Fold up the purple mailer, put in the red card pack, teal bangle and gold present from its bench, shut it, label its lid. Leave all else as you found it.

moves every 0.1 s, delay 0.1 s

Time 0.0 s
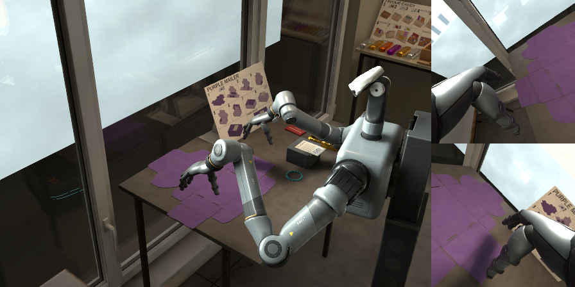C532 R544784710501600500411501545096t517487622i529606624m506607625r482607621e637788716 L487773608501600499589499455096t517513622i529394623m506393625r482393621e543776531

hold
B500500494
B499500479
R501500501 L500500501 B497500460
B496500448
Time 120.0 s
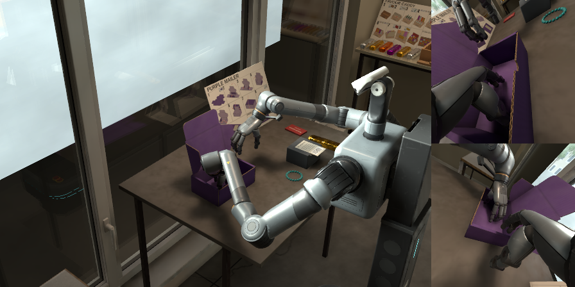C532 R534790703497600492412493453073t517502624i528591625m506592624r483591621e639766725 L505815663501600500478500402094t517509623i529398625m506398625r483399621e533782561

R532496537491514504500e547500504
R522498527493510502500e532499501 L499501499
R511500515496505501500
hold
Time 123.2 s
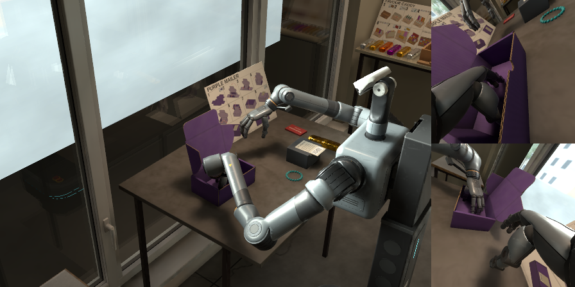C532 R539787725484597483406479472073t517502624i528591625m506592624r483591621e654767727 L506816663500600503478503402095t517510623i529398625m506400624r483399621e535784560

R461502493495501498500 L499518499
R482502479494501498500 Lt501495501m500496501
R503503474496500500500
R512503474500500501500 L501518498t499494502m500495501
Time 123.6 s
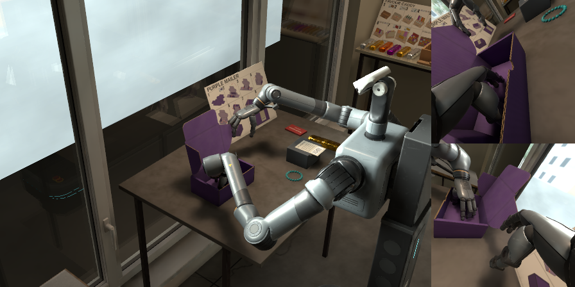C532 R528787722485596478406479473072t517502624i527589625m506592624r483591621e641766726 L506816663499600503479503402095t518510622i529398625m506400624r483399621e535784560

R514502476503500501500 Lm500495501
R510502475505499501500 Lt499494501m500495501
R505502472506499501500
R498502471507500502500 L501518499
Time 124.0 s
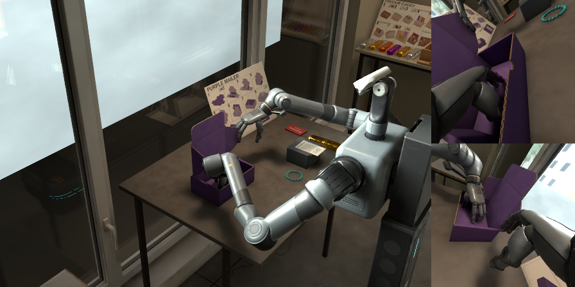C532 R534787711482597483407478472072t517502624i528591625m506591624r483591621e649769726 L506816663499600503479502402094t518509623i529398625m506399624r483399621e535784560

R492502471507500502500 Lt499494501m500495501
R486501472506500501500
R482501469504500499500i500499500m500505500 Lt499493501
R479500465502501497500i500498500m500506500 Lt499494501m500493502
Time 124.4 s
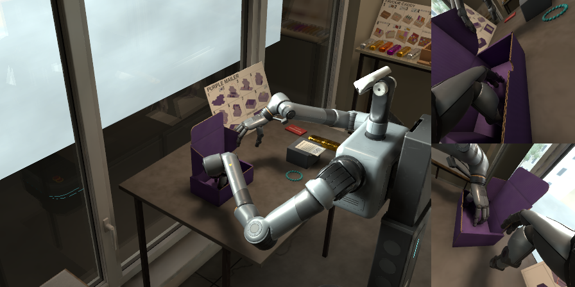C532 R532786703478597493406477476072t517502624i528593625m506588625r483591621e649771725 L505816663499600503480503402094t517510622i529398625m506401624r483399621e535784560

R476499463501501496500m500506500 L502518497m500491502
R472499468501505497500m500506500 Lm500488501
R469499475500510498500m500506500 L503519498t500494501m500485501
R468499484500513499500i500498501m500506499 Lm500486500
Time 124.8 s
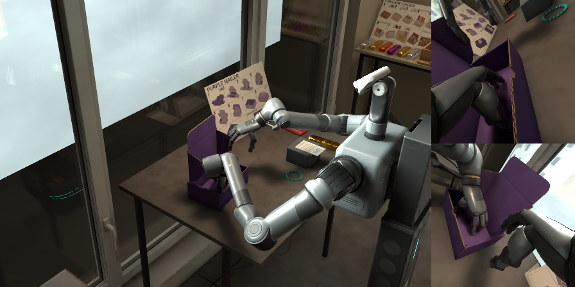C532 R523786693480598497402480492072t517502624i528592624m506589625r483591621e638773722 L505816663499600503480503402094t516510622i529398625m506401625r483399621e535784559

R468502493501514499500m500507499 Lm500489500
R469508501502512499500i500497501m500509499 L503518500m500495500
R471513507501508498500 Lt504495501m500499500
R480515508500504498500i500495501m500511499 L502518501i500501500m500502501
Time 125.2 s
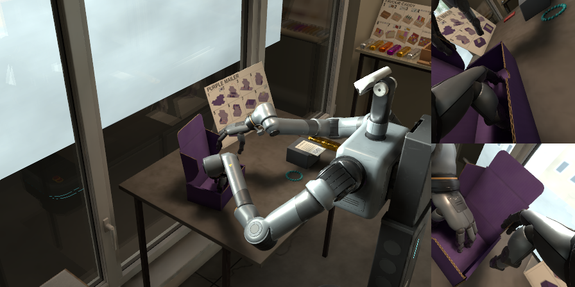C532 R512785692479598503403479515072t517502624i528593625m506589625r483591621e625774716 L505816662499600502479501402096t514508622i529398625m506389624r483399621e535784560

R489514505 L502519501t505496501m500505501
L502519501m500506502
R497506499i500498500 Lt504495501m500508502
R505504491500496496500m500501500 Lm500509502
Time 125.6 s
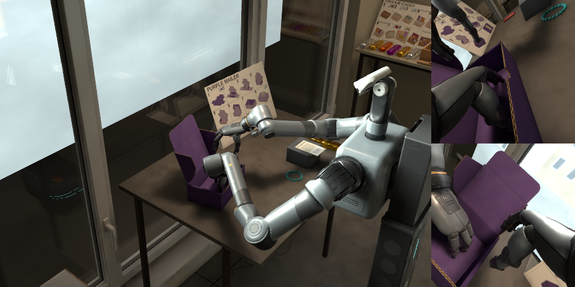C532 R509787693479598503404479519075t517502624i528590625m506596624r483591621e623774714 L505817663499600502479501402096t515509622i529399625m506390624r483399621e535784560

R513501482500494495500m500500501e505497505 Lt504494501m500510502
R522497472499491495500m500498501 Lt504494501m500511502
R527493463499488494500m500495501 Lm500511502
R527489464500481492500i500500499m500493501 L501519496m500509502
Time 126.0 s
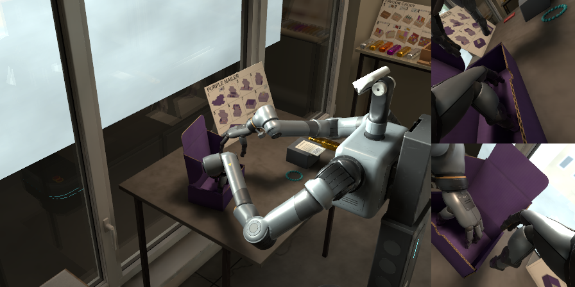C532 R517787687485599502402485514075t517502624i527589625m506599624r483591621e626774716 L506816664499600502478502402095t520510622i528400625m506398623r483399621e535784560

R526488473500474490500m500494500 L500518495i500499500m500505503
R520494489501476490500i500500501 Lt499494501
R512499498500481492500i500502500m500499499 L499518498
R505501501500489494500 Lt499496501
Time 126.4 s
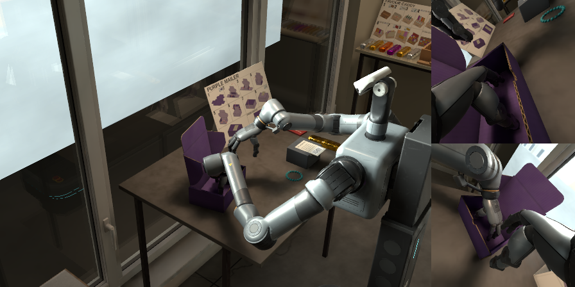C532 R528783677496600500401496484072t517502624i528590625m506591625r483591621e627771719 L506816663499600502478502402093t519507623i529398625m506397624r483399621e534783560

R501501502m500501500 L499519498t498496501
hold
Lt498495501
L499519497t497495501
hold
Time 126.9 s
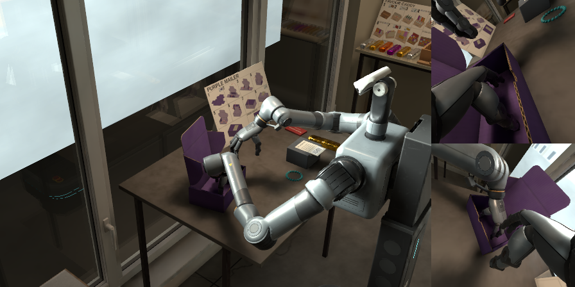C532 R530783677500600500403500478073t517502624i528591624m506592625r483591621e627769720 L506816663500600502479502402094t519509623i529398625m506398624r483399621e535784560

R496503501
R495504502 Lt497494501
R494504502 Lt496494501
R494503502
hold
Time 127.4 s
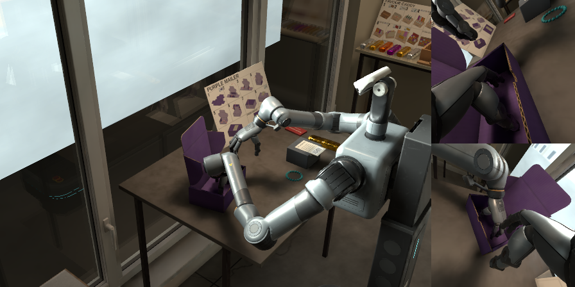C532 R529783678500600500403500478073t517502624i528591624m506592625r483591621e627769719 L506816663500600502479502402094t518509623i529398625m506399624r483399621e535784560

Lt496494501
hold
R497502501499497500500 Lt495494501m500505502
R499503500498490502500
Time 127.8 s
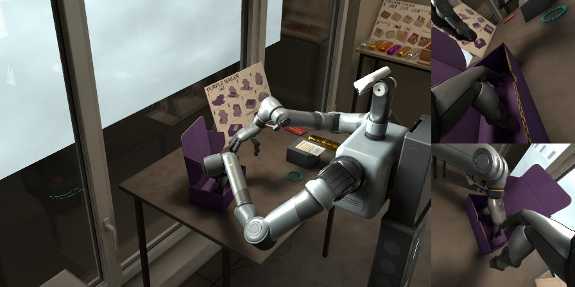C532 R529783678500600500403500477073t517502624i528591624m506592625r483591621e627769719 L506816663500600502479502402094t518509623i529398625m506398624r483399621e535784560

R501504502498483504500
R503504506497477506500 L498519497
R506504514497477506500
R512504530498486504500 Lt495494500
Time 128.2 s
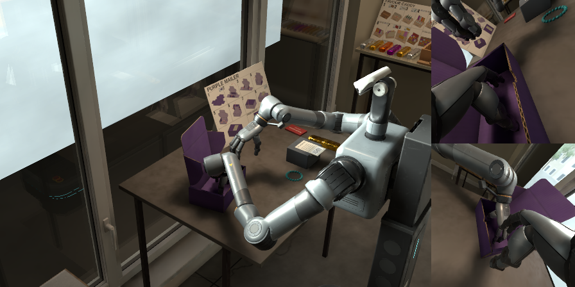C532 R531784679493600496413492452073t517502624i528591624m506592625r483591621e631770721 L506816663500600502480502402094t518509623i529398625m506398625r483399621e535784560

R514503544498494501500
R510503550497498499500
R498505551495500499500 Lt495494501
R476507549490499499500
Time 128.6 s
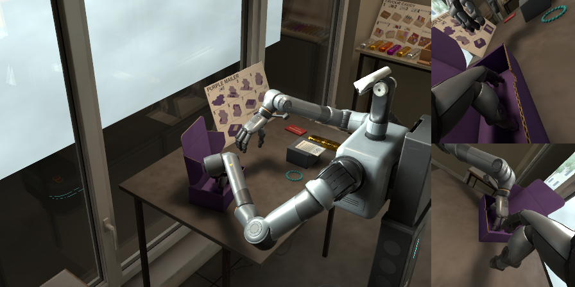C532 R536784696491599492418488444073t517502624i528591624m506592625r483591621e640770724 L506816663499600502480502402093t517508622i529398625m506398625r483399621e535784560

R460509542487499498500
R457508527490499499500 L498519497
R463506512494499501500
R471503497499500503500
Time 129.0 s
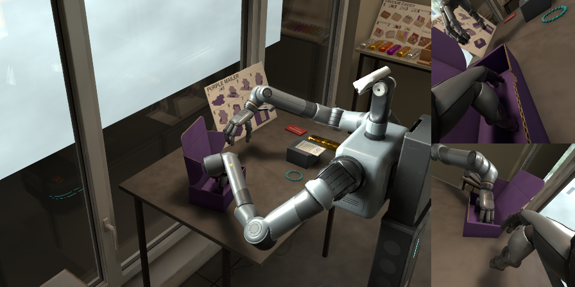C532 R522787710492597476419480445073t517502624i528591624m506592625r483591621e629767722 L506816663500600502480502402094t517509623i529398625m506398625r483399621e535784560

R479502485503501504500
R489502477506501504500
R496502473507500504500
R497501473507501504500
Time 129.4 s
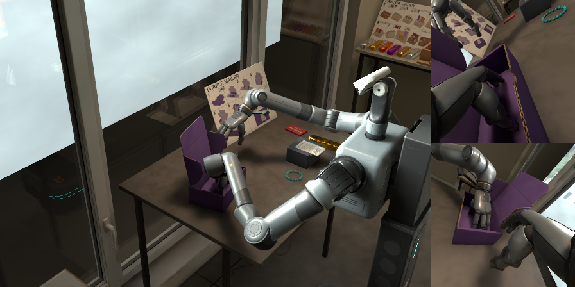C532 R516787703487597480420478444073t517502624i528591624m506592625r483591621e624767719 L506816663500600502480502402094t517508623i529398625m506398625r483399621e535784560

R495502472505502503500
R492501472503503501500i500501501
R490501473502505499500
R486500475501508498500
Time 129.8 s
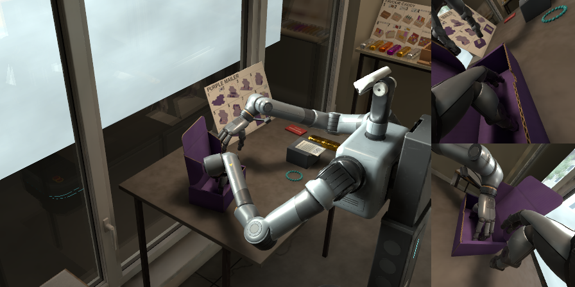C532 R514786692483598488418479446072t517502624i528592625m506590625r483591621e625770718 L506816663500600502480502402094t517508623i529398625m506398625r483399621e535784560

R482500478501511498500i500499500
R477501482501516499500m500502500
R473503488500520500500
R471505493500520500500
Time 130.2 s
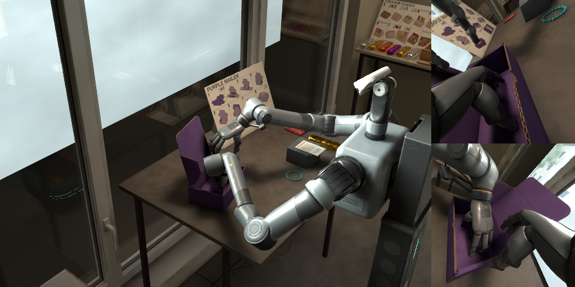C532 R507786683483598493409481463072t517502624i528591625m506590625r483591621e620770715 L506816663500600502480502402094t516508623i529398625m506398625r483399621e535784560

R470507498500517500500m500502500
R471510503500512500500m500502500
R474512506500508500500m500501500
R484509505m500499500r500503499
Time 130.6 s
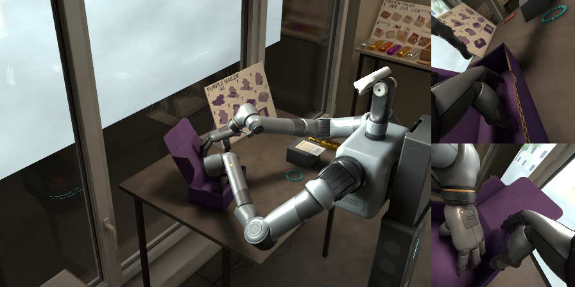C532 R496788682481598496403481484073t517502624i528591625m506592625r484588621e612770709 L506816663499600502480502402093t516508623i529398625m506398625r483399621e535784560

Rm500499500r499506499 Lt497495501
R497504504 L499519498
R500503502r499508500
R511500495500498498500r499508500e508499508
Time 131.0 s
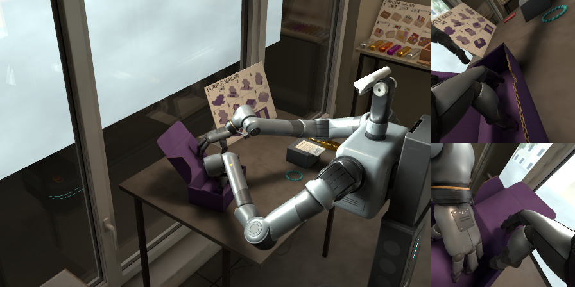C532 R495789682481598497403481486073t517502624i528591625m506592625r484588620e610770707 L506816663499600502480502402093t516508623i529398625m506398625r483399621e535784560

R523497487500495497500
R534494481501493496500r500505500
R539492481501490494500
R537493487502483491500 Lt498494501
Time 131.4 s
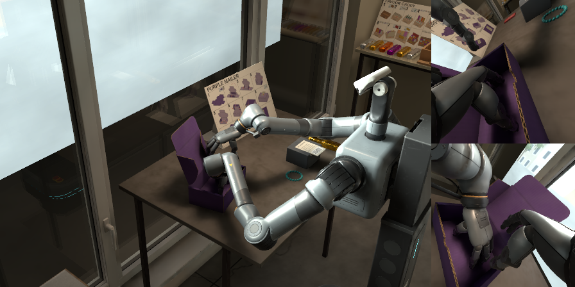C532 R507785676484599497404484479073t517502624i528591625m506592625r483595621e616771711 L506816663499600502480502402094t516509623i529398625m506398625r483399621e535784560

R530496495503478489500r500499500
R520498500503479490500r500497500
R512499501502484492500r500496500
R505500502501491495500
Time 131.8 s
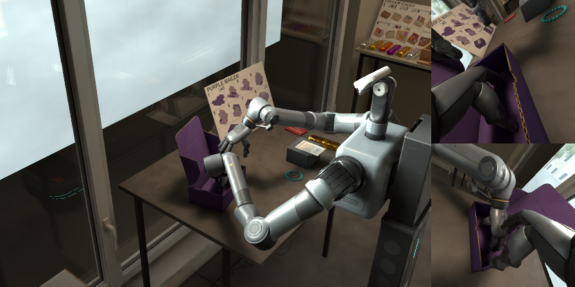C532 R519783673497600499412497453073t517502624i528591625m506592625r483594621e619768716 L506816663499600502479502402094t516509623i529398625m506398625r483399621e535784560

R500501502
hold
hold
Lm500504501
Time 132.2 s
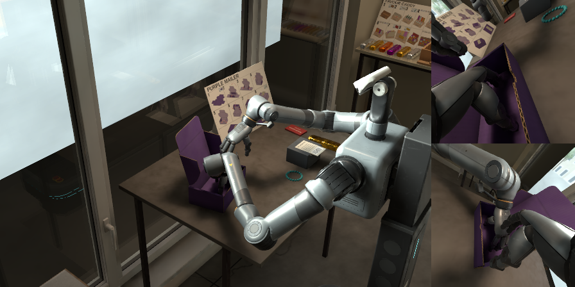C532 R521783674499600500414499449073t517502624i528591625m506592625r483592621e619766716 L506816663499600502479502402094t516509623i529398625m506398625r483399621e535784560

R497499501500502500500t500504500i500498500m500496500r500495500
R496488501499509502500t500509500i499493500m500491500r501490500
R495475501499517505500t500512500i499490500m500488500r501488500 Lt498494501
R494463501499524507500t500511500i499490500m500488500r501488500 Lm500504502
R493457501498528508500t500510500i499490500m500488500r501488500
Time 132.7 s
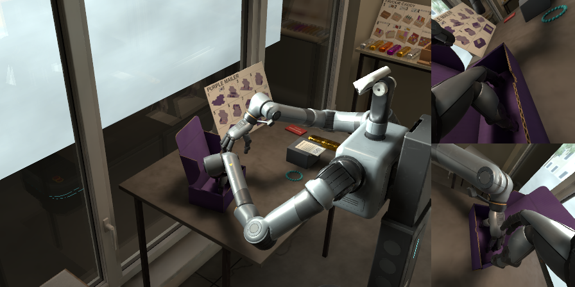C532 R520777674496600499408496460058t517510624i527584625m506583625r484583621e619765717 L506816663499600502479502402094t516509623i529398625m506398624r483399621e535784560

R490454501498529508500t500509500i499489500m500495500r500495500
R486456502498528507500t500502500i499494500m500495500r500495500 Lt499494501
R477462504499525505500t500502500i500496500
R467469506499521503500i500497499m500499499
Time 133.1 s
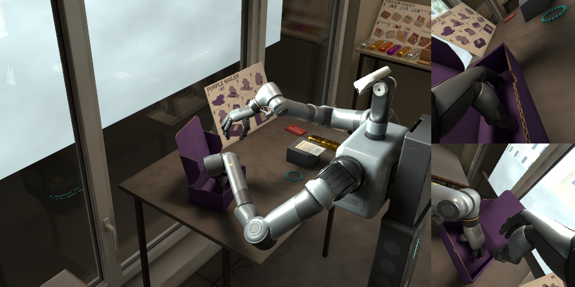C532 R517757674484599501401484502036t517520624i526572625m506573625r485573621e614759715 L506816663499600502479502402094t516509622i529398625m506398624r483399621e535784560

R456476508499516500500t501509498i499493498m500497499 Lm500504503
R449481511499513498500t500503500i500500499m500499500 Lt499495501
R444482512499511497500t500506499i500498500m500498500 L499519497
R443484513499510497500t499498501i500503501m500501501
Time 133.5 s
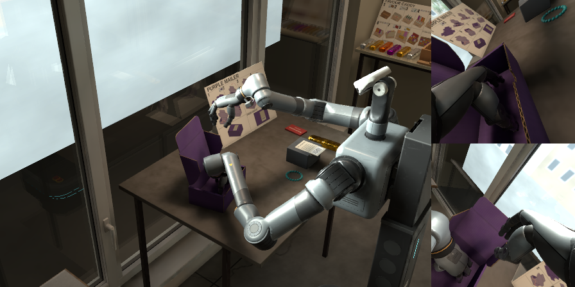C532 R500745677484599504405484527027t517525623i525567624m506570624r485571621e600747706 L506816663499600502479502402094t517508623i529398625m506398625r483399621e535784560

R447489511500509498500m500501500 L499519498
R454496509500507499500e480462458
R464505506t500499500e488473467
R475512505500501501500e494489478
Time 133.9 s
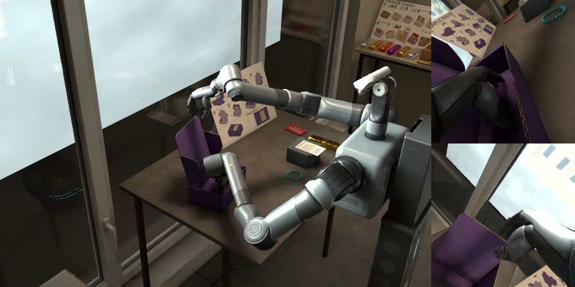C532 R480739680489599505409489540031t517523624i526570625m506571624r485571621e588729688 L506816663499600503479503402094t517508623i529398625m506398625r483399621e535784560

R487520503 Lm500504501
R496523501
R500525501
R501522500
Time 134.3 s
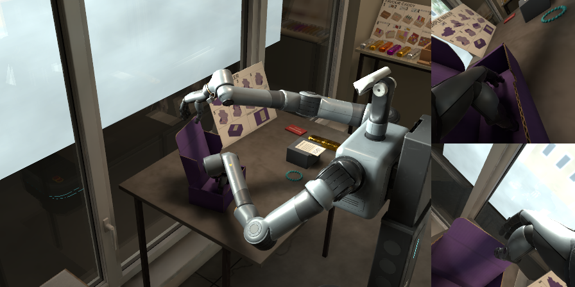C532 R474745681489599505410488541031t517523624i526570625m506571624r485571621e587729683 L506816663499600503479502402094t517509622i529398625m506398625r483399621e535784560

R499515500 L499519496
hold
R497503501
L499519497
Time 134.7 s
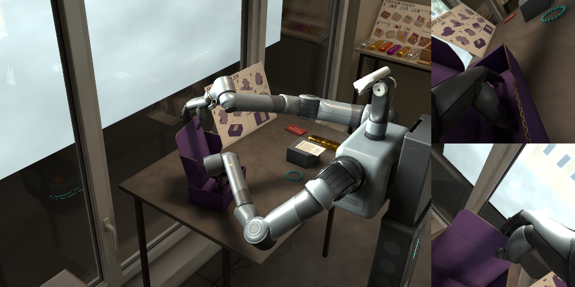C532 R476751680488599505410487541031t517523624i526570625m506571624r485571621e588733687 L506816663499600502479502402094t517508622i529398625m506398624r483399621e535784560

Rt500504500i500496500m500497500r500497500
Rt500505500i500495500m500495500r500495500
Rt500505500i500495500
Rt500504500i499495500m500495500r500495500
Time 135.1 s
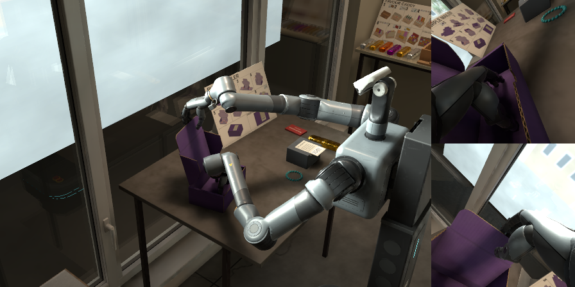C532 R476750680488599505410487541025t517526624i525567625m506568624r486568621e588733687 L506816663499600502479502402094t517508622i529398625m506398624r483399621e535784560

Rt500504500i500495500m500495500r500495500
Rt500504500i499495500m500495500r500495500
Rt500504500i499494500m500495500r500495500
Rt500504500i499494500m500495500r500495500 Lt498495501
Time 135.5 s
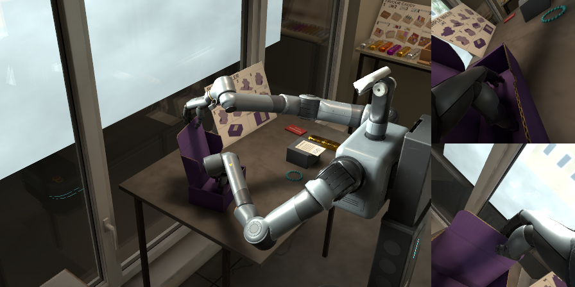C532 R476750680488599505410487541014t517531624i525561625m506562624r486562621e588733687 L506816663499600502479502402094t517508622i529398625m506398624r483399621e535784560

Rt500504500i499494500m500495500r500495500
Rt500505500i499494500m500495500r500495500
Rt500505500m500495500r500495500 Lm500504502
Rt500503500m500495500r500495500
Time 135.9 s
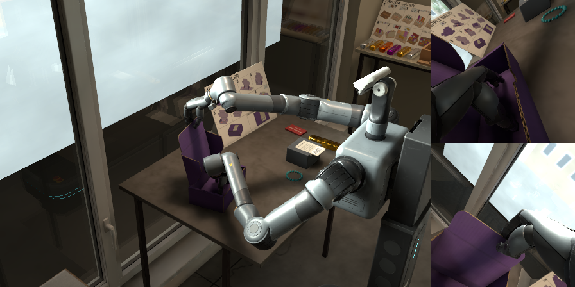C532 R476750680488599505410487541003t517536624i524555625m506556625r487556621e588733687 L506816663499600502479502402094t517508623i529398625m506398624r483399621e535784560

Rt501508497i499493497m500499499r500499499
Rt503520492i499487494m500497497r500497499
Rt504531485i499482491m500494495r500495498
Rt504531485m500493496r500496498
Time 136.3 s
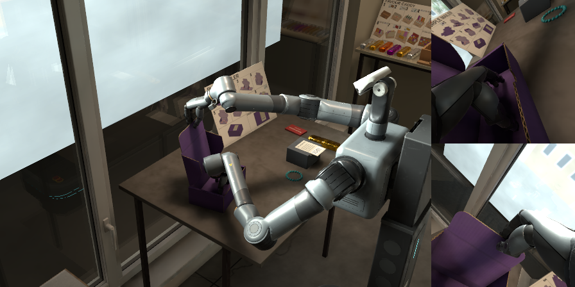C532 R476750680488599505410488541000t517537624i524552625m506554624r487554621e588733687 L506816663499600502479502402094t517508623i529398625m506398624r483399621e535784560

Ri498481491r500495498
R497502502m500493497
hold
Rt505529486
hold
R498502501
R504501499502500503500 L499519498
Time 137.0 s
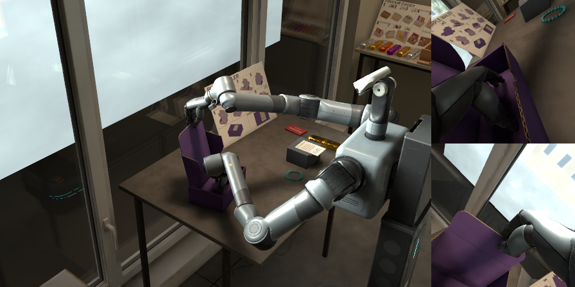C532 R476751680489599505409488541000t516539623i524552625m506553624r487554621e588733687 L506816663499600502479502402094t517508623i529398625m506398624r483399621e535784560

R511501496503501506500
R515501494504501508500
R514501494504500509500
R512503495506500512500
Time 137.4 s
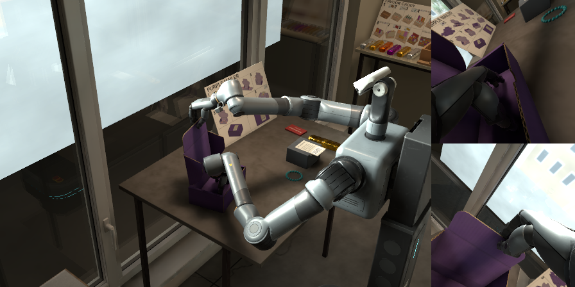C532 R481750678480598509411479541000t516539623i524552625m506553624r487554621e591738695 L506816663499600502479502402094t517509623i529398625m506398624r483399621e535784560

R511505496508500516500
R511507496509500519500
R509511497509500520500e518524517 Lt499495501
R507516498509500518500e517521514
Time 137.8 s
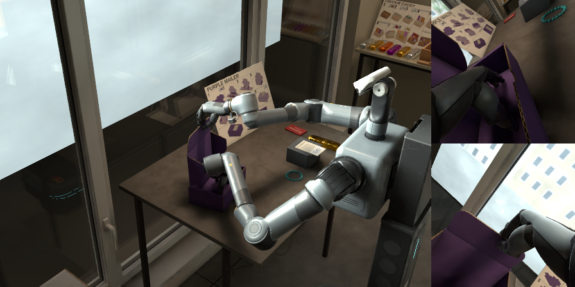C532 R486749675458589519419454537000t516539623i524552625m506553624r487554621e598748704 L506816663499600502479502402094t517508623i529398625m506398624r483399621e535784560

R505521499507500516500
R501527501505500512500t505529486r500494497
R498532502504501508500 Lm500504502
R495533503503501506500
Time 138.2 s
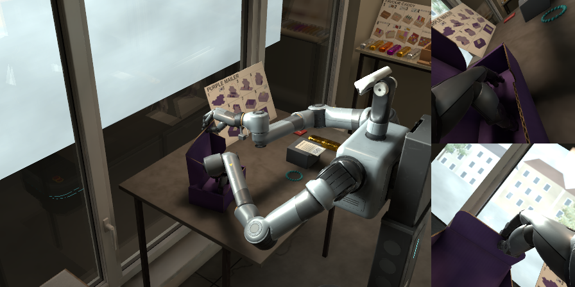C532 R490752674437573528434431530000t516540623i524552625m506553624r487554621e604756708 L506816663499600502479502402094t517508623i529398625m506398624r483399621e535784560

R494531504503500504500
R493528503502500503500r500497499e504510499 L499519497
R493526503501500502500e503508499
R494522503500500500500e502506499
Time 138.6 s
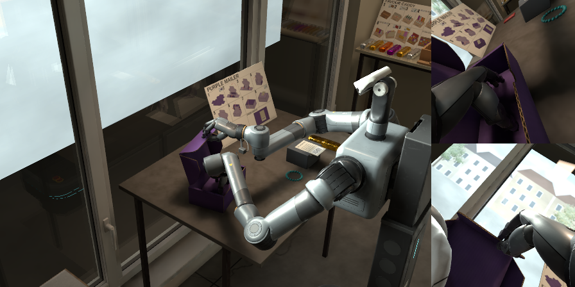C532 R489761674430564532441424527000t517538623i524552625m506554623r487552620e607762708 L506816663499600502479502402094t517508623i529398625m506398625r483399621e535784560

hold
hold
hold
R495514503
